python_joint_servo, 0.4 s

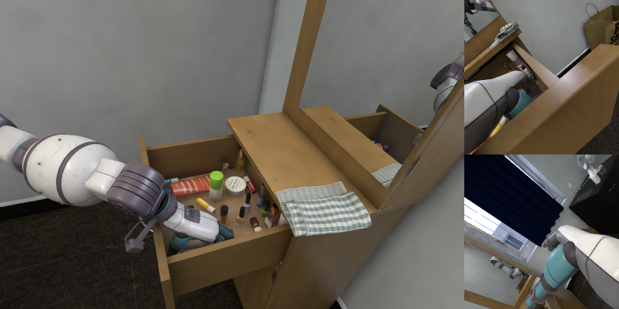R joints 62 41 -26 112 -108 39 -102, 770 -80 581, 8 99 -11, 99 -9 -9, 119, tips 21 -14 152, 30 130 154, 6 130 155. L joints 37 18 0 85 -3 -66 35, 743 431 25, 0 0 -100, -83 -56 0, 110, tips 21 7 154, 30 -123 155, 6 -123 155. Torso joints 452. Camera 920 136 630, -28 72 -63, 91 42 8
right.servo_j([1.079, 0.713, -0.445, 1.950, -1.891, 0.685, -1.776])
right.gripper.move(0.119)
right.move_thumb(0.021, -0.014, 0.152)
right.move_index(0.030, 0.130, 0.154)
right.move_middle(0.006, 0.130, 0.155)
left.servo_j([0.653, 0.310, 0.006, 1.481, -0.055, -1.148, 0.615])
left.gripper.move(0.110)
left.move_thumb(0.021, 0.007, 0.154)
left.move_index(0.030, -0.123, 0.155)
left.move_middle(0.006, -0.123, 0.155)
torso.move(0.452)

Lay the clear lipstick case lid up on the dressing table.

left.servo_j([0.652, 0.313, 0.005, 1.483, -0.048, -1.143, 0.609])
left.gripper.move(0.101)
left.move_thumb(0.021, 0.003, 0.154)
left.move_index(0.030, -0.118, 0.155)
left.move_middle(0.006, -0.118, 0.155)
